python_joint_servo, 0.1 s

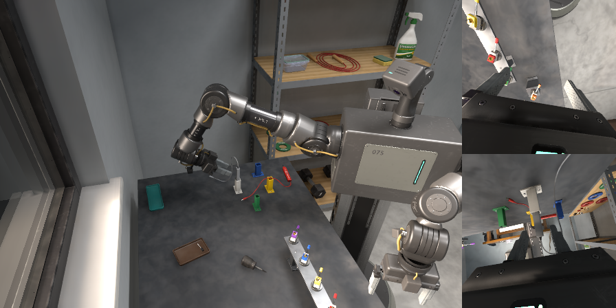R joints -14 116 -65 92 -60 70 -61, 34 -601 125, -37 73 -57, -89 -45 0, 44. L joints 131 -12 -133 85 -40 44 -169, 527 -23 208, 0 0 -100, 0 100 0, 110. Torso joints 667. Base. Camera 1071 -319 975, -79 -20 -58, -24 97 -1
right.servo_j([-0.248, 2.031, -1.139, 1.609, -1.051, 1.214, -1.065])
right.gripper.move(0.044)
left.servo_j([2.293, -0.202, -2.320, 1.485, -0.696, 0.772, -2.948])
left.gripper.move(0.110)
torso.move(0.667)
base.move(0.000, 0.000, 0.000)

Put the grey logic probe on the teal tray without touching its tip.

right.servo_j([-0.246, 2.030, -1.138, 1.611, -1.051, 1.207, -1.061])
left.servo_j([2.293, -0.202, -2.321, 1.484, -0.696, 0.772, -2.948])
